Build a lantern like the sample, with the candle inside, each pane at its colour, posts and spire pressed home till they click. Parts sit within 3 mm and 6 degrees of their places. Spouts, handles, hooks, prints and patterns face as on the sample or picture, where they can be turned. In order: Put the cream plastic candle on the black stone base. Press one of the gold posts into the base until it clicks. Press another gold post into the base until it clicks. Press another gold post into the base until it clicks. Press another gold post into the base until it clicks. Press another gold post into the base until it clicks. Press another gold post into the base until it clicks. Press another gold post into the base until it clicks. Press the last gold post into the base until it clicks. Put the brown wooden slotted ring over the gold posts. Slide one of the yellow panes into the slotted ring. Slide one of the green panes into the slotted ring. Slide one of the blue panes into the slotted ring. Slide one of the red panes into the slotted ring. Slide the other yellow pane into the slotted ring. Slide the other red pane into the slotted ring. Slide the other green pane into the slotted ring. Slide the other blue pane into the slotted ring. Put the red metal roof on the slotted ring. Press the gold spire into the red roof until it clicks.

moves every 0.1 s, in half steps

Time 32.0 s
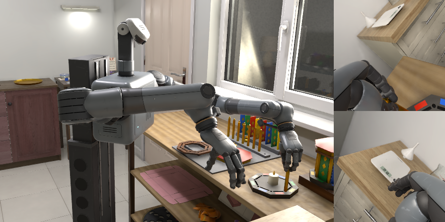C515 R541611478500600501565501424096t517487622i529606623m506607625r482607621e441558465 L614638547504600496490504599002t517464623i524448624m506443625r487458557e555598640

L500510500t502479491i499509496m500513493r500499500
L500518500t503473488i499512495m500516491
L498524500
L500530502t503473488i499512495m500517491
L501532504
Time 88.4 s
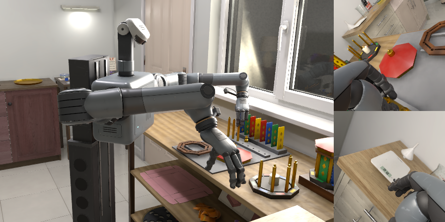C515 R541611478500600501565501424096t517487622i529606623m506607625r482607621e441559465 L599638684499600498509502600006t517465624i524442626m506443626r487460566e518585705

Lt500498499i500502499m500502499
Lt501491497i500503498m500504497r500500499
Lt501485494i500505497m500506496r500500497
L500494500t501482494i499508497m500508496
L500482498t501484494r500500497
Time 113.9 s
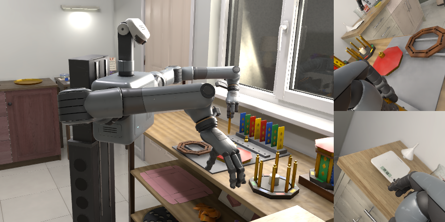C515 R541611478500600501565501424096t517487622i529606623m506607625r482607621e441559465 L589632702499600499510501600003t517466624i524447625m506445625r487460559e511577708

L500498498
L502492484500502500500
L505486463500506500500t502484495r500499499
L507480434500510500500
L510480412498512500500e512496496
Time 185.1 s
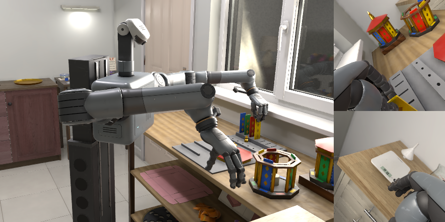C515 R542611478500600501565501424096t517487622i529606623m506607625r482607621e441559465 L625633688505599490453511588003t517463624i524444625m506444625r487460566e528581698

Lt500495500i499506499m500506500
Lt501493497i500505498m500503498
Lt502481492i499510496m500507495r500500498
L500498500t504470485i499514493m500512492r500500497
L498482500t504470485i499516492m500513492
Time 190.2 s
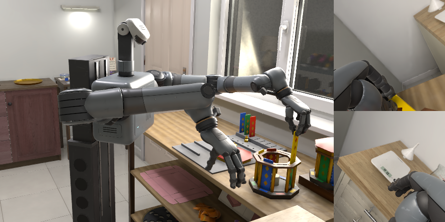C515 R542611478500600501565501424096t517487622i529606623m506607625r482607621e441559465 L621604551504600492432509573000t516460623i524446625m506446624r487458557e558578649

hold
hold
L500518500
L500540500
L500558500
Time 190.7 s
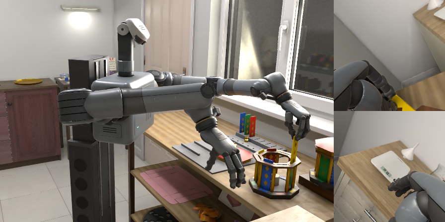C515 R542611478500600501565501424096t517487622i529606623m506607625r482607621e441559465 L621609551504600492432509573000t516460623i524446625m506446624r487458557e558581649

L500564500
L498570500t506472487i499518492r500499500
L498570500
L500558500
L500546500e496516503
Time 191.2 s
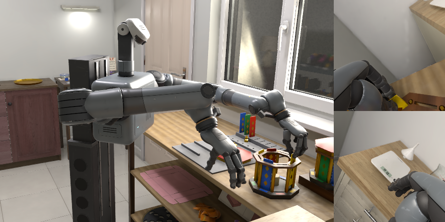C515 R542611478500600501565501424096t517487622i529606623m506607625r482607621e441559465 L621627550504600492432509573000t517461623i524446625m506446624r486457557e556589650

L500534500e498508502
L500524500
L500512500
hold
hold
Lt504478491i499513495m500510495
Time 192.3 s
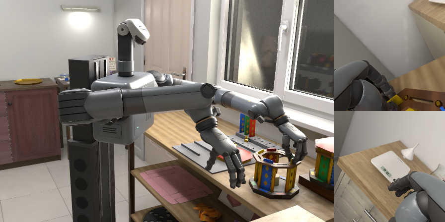C515 R542611478500600501565501424096t517487622i529606623m506607625r482607621e441559465 L621631550504600491432509573002t517462623i524444625m506444625r486457557e556590650

Lt500506500i501492500m500495499r500501501
Lt500510500i501491499m500492499r500501505
Lt500511500i501494499m500494500r500501505
Lt500511501r500501505
L500496500t500502501r500501505
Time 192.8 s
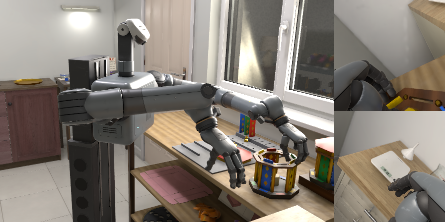C515 R542611478500600501565501424096t517487622i529606623m506607625r482607621e441559465 L621631550504600492432509573022t517474623i525435624m506436624r487459563e556591650

L500480500t500498500r500501504
L501466504t500496500r500501503
L499464522500502498500
L498472545
L499484575500504500500
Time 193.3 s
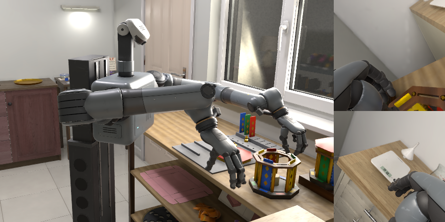C515 R542611478500600501565501424096t517487622i529606623m506607625r482607621e441559465 L620624557505600491433510573018t517471623i525435624m506436624r487460566e556588655

L500492597500506500500
L499494607500506500500
L497496607500506502500e465480582
L497498607500506502500
L497498607500506500500
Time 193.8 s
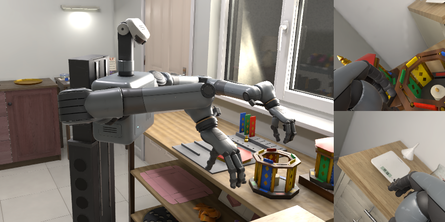C515 R542611478500600501565501424096t517487622i529606623m506607625r482607621e441559465 L620623586505599491437510577018t517471623i525435624m506436624r487460566e547584677

L499498609500506500500
L499498609502506500500
L497498607502506500500
L497498607500504502500
L499496609500504502500
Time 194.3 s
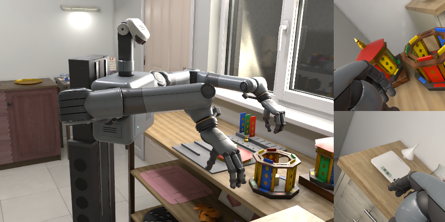C515 R542611478500600501565501424096t517487622i529606623m506607625r482607621e441559465 L620622615504599491441510580018t517471623i525435624m506436624r487460566e535578693

L499498609500506500500e458468534
L497498607500506500500
L497498609502506500500
L499498609502506500500
L499498607500506500500
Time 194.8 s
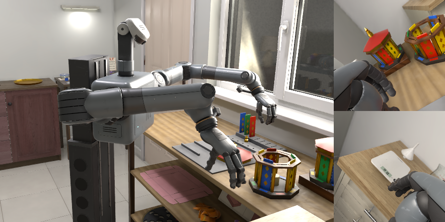C515 R542611478500600501565501424096t517487622i529606623m506607625r482607621e441559465 L620622645505599490445511583018t517471623i525435624m506436624r487460566e524571701

L497498607500506502500
L497498607502506502500
L497498607502506500500
L497498609500506500500
L499498609500506500500
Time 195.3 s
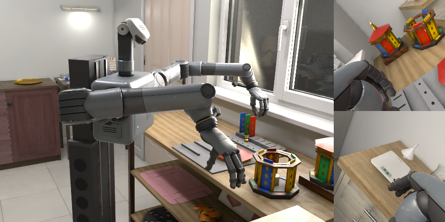C515 R542611478500600501565501424096t517487622i529606623m506607625r482607621e441559465 L620621675505599490450511586018t517471623i525435624m506436624r487460566e520569703

L499500605500506500500e515510494
L498504597
L498508585502504502500
L498518557502504502500
L500524528
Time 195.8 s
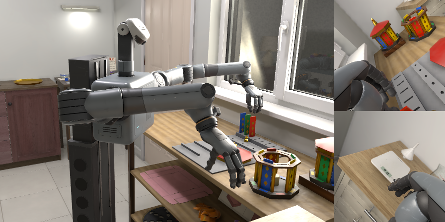C515 R542611478500600501565501424096t517487622i529606623m506607625r482607621e441559465 L620624696504599489454511588018t517471623i525435624m506436624r487460566e525574701

L499518510
hold
hold
hold
L502516500
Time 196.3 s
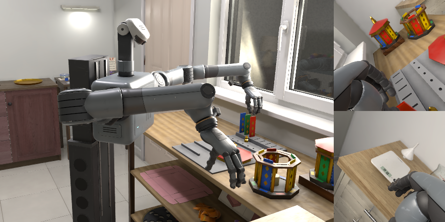C515 R542611478500600501565501424096t517487622i529606623m506607625r482607621e441559465 L620625697504599490454511588018t517471623i525435624m506436624r487460566e525575700

L504532497500500498500
L504536497
L502526498t500498500i500502500m500502500
L500514498t500496500i500504500m500504500
L500506498t500496500m500504500
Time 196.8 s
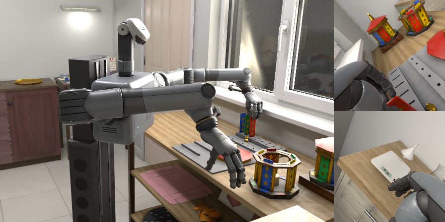C515 R542611478500600501565501424096t517487622i529606623m506607625r482607621e441559465 L620632696505599490454511588013t517468623i525438624m506439624r487460566e526578700

Lt500496500i500504500m500504500
Lt500496500i500504500m500504500
Lt500496500i500504500m500505500
Lt500496500i500505500m500505500
Lt500496500i500505500m500505500
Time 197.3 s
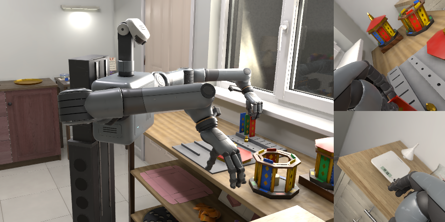C515 R542611478500600501565501424096t517487622i529606623m506607625r482607621e441559465 L620632696505599490454511588002t517463624i524444625m506445625r487460566e526578700

Lt500501500i500505500m500499500
Lt501491497i500503499m500504498
Lt502479492i499508496m500509495r500500497
Lt504470486i499513494m500514493
L498486502t504471486i499514493m500514492r500500497
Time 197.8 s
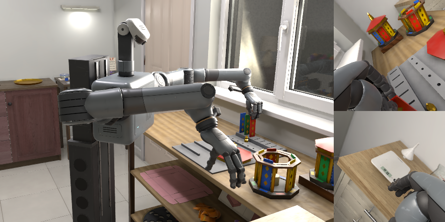C515 R542611478500600501565501424096t517487622i529606623m506607625r482607621e441559465 L620632696505599490454511588000t517460623i524446624m506446624r487460564e526578700

L498470502m500515492r500500497
L498460502i499515493r500500497
L497460505r500500497
L496472503r500500497
L500488500
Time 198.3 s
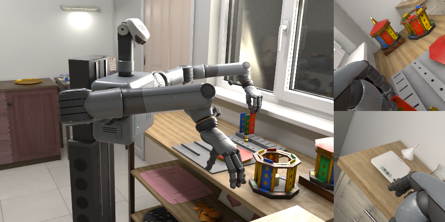C515 R542611478500600501565501424096t517487622i529606623m506607625r482607621e441559465 L620624697505599490454511588000t517460623i524446624m506446624r487460559e525575701

hold
Lr500499498
hold
L499486492500502500500
L497470478r500498499
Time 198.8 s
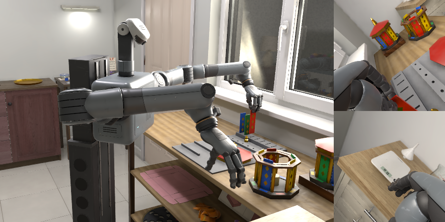C515 R542611478500600501565501424096t517487622i529606623m506607625r482607621e441559465 L620622696505599490455511588000t517460623i524446624m506446624r487459557e525575700

L497464452500506500500
L495466422500508500500e485472506
L494470402500510500500
L493474396500510500500
L493476394500510500500
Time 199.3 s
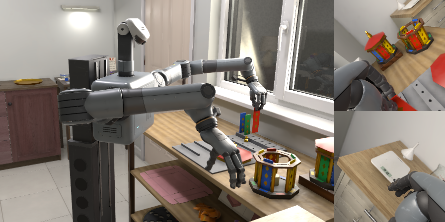C515 R542611478500600501565501424096t517487622i529606623m506607625r482607621e441559465 L618614673504599490462511592000t517460623i524446624m506446624r486457556e522569702

L493474394500512500500
L493474394500512500500
L493476394500510500500
L493476392500510500500
L493476392500512500500e531508479
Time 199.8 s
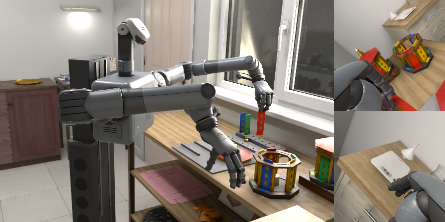C515 R542611478500600501565501424096t517487622i529606623m506607625r482607621e441559465 L616607644503600491472510595000t517460623i524446624m506446624r486457556e526570699

L493476394500512500500e531510477
L495476394500510500500e535512473
L495476394498510498500e540512468
L493478394498510500500e543514462
L493476394500510500500e546510455
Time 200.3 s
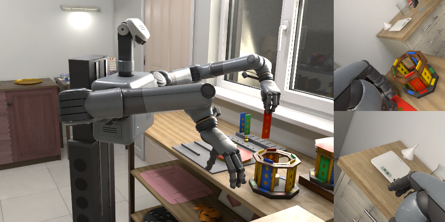C515 R542611478500600501565501424096t517487622i529606623m506607625r482607621e441559465 L614601615502600491482509598000t517460623i524446624m506446624r486457556e537573691

L493476394500512500500e545508449
L493476394500512498500e545504445
L493478394500510498500
L493480392500510500500
L493486392500510500500
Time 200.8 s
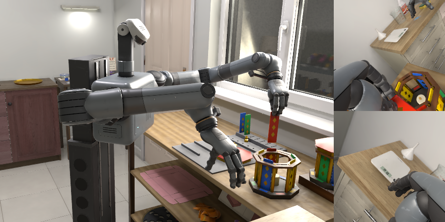C515 R542611478500600500565500424096t517487622i529606623m506607625r482607621e441559465 L612595585501600491492509599000t517460623i524446624m506446624r486457556e549575674

L493492392500510500500
L493496392500510500500
L493498392500512498500e527490417
L493500392500512498500
L494504402500510498500
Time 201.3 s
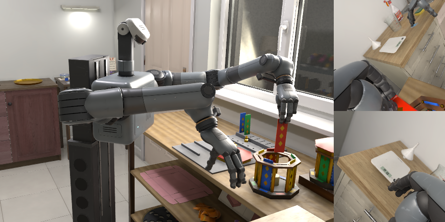C515 R542611478500600501565500424096t517487622i529606623m506607625r482607621e441559465 L609594556500600492503508600000t517460623i524446624m506446624r486457556e558573651

L494512416500508500500
L496518446
L499526476498502498500
L499522494498502498500
hold
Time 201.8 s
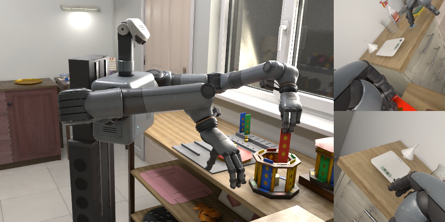C515 R542611478500600501565501424096t517487622i529606623m506607625r482607621e441559465 L608599546500600492506508599000t517460623i524446624m506446624r486457556e559575640

hold
hold
L502504500
L502512502
L502518502
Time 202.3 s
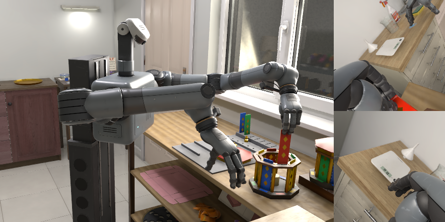C515 R542611478500600501565501424096t517487622i529606623m506607625r482607621e441559465 L609601546500600492506508599000t517460623i524446624m506446624r486457556e559576641

L500520502
L500514500
hold
hold
hold
L498518500
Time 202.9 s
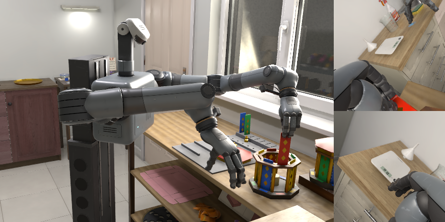C515 R542611478500600501565501424096t517487622i529606623m506607625r482607621e441559465 L609603546500600492506508599000t517460623i524446624m506446624r486457556e559577641

L498540500
L500558500e499518508
L500566500e499520508
L500570500t505472487e499528504
L500568500e498532500
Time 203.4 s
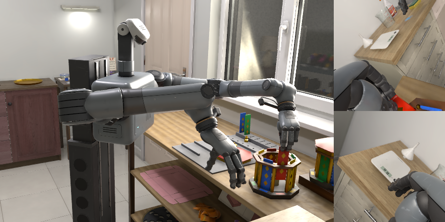C515 R542611478500600501565501424096t517487622i529606623m506607625r482607621e441559465 L609619546500600492506508599000t517460623i524446624m506446624r486457556e558583643

L500558500
L498548500
L498534500
L500522500
L500512500502500500500
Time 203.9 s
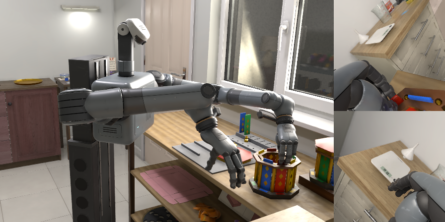C515 R542611478500600501565501424096t517487622i529606623m506607625r482607621e441559465 L609630546500600491506509599000t517460623i524446624m506447624r486457556e557589643

L500504500
hold
hold
Lt502485495i499508497m500508496
L500502500t499500500i500501500m500501500
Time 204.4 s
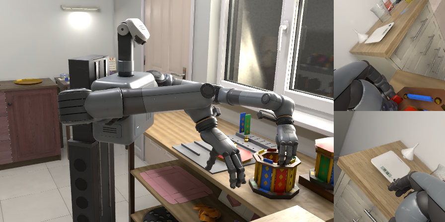C515 R542611478500600501565501424096t517487622i529606623m506607625r482607621e441559465 L609631545500600492506508599000t517460623i524445624m506447624r486457556e557589642

Lt500501500i500499500m500499500
Lt500501500i500499500m500499500
L500502502t500502499i500498499m500498499
Lt500503500i500497500m500498500
Lt500509500i501492500m500491500r500501504
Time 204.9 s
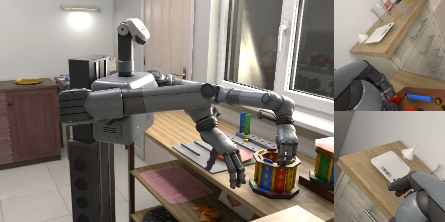C515 R542611478500600501565501424096t517487622i529606623m506607625r482607621e441559465 L609631546500600492506508599004t517463623i525441624m506443625r486457556e557589642

Lt500510501m500492500r500503506
Lt500511501i500496500r500503507
Lt500505501r500501505
L500496500t499500500r500500504
L500480500t500497500
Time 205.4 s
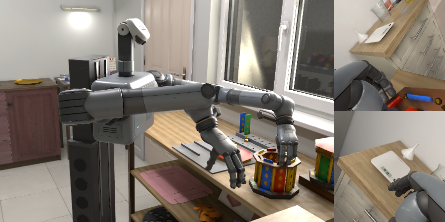C515 R542611478500600501565501424096t517487622i529606623m506607625r482607621e441559465 L609630546500600492506508600020t517472624i525436624m506436625r487460565e557589643

L499466504r500500502
L499466522500498500500
L501474546498496500500
L503484576498492500500
L504492598500490500500
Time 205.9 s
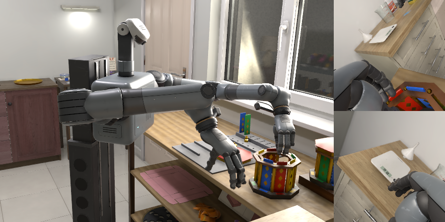C515 R542611478500600501565501424096t517487622i529606623m506607625r482607621e441559465 L609623558501600492502508600018t517470624i525436624m506435625r487460567e557587652

L503494607500490502500e476494588
L503498609500490502500e472492585
L503498609500490500500e465490584
L503498609500490500500e463486578
L504496611500490502500
